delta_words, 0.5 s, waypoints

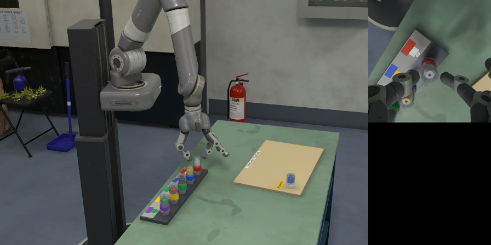R 22 804 1685, 5 100 2, 97 -5 23, 34, tips 0 -29 176, 30 97 175, 0 28 178, -30 106 172. Base. Camera 1718, -1 37 93, 100 3 0

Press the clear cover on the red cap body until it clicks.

R right 2 up 15 away 1 tipnear 1 tipleft 1 close 14t500508500i500528482m500493500r500518485 B500500500
